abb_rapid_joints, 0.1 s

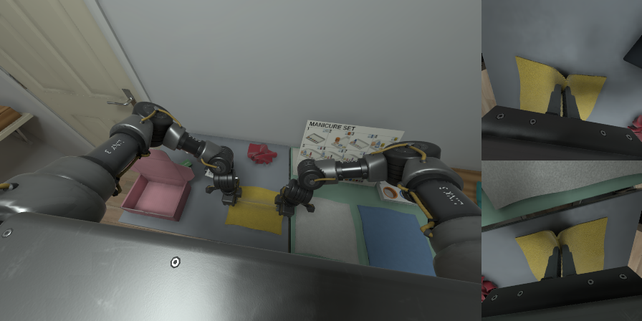R joints 68 23 -116 107 -53 -28 80, 371 -130 56, 1 14 -99, -100 5 -1, 5. L joints 73 12 -122 102 -50 -23 81, 380 75 56, -1 -14 -99, 100 -5 0, 6. Torso joints 900. Base. Head 8 56. Camera 121 10 784, 55 8 -83, 14 -99 0
T_ROB_R: MoveAbsJ [68.1,23.1,-115.7,107.4,-53.1,-28.4,79.9], vmax, fine, tool0;
T_ROB_R: g_MoveTo 4.9;
T_ROB_L: MoveAbsJ [72.6,12.3,-121.5,101.8,-49.6,-22.6,81.4], vmax, fine, tool0;
T_ROB_L: g_MoveTo 5.9;
Set_torso [900.1];
Set_base [0.0,0.0,0.0];
Set_head [8.1,56.1];

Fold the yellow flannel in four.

T_ROB_R: MoveAbsJ [75.2,23.4,-114.3,112.3,-57.9,-23.9,86.0], vmax, fine, tool0;
T_ROB_R: g_MoveTo 6.1;
T_ROB_L: MoveAbsJ [79.3,12.8,-119.6,106.3,-53.4,-18.3,86.6], vmax, fine, tool0;
T_ROB_L: g_MoveTo 0.9;
Set_base [0.1,0.0,0.0];
Set_head [8.0,56.1];
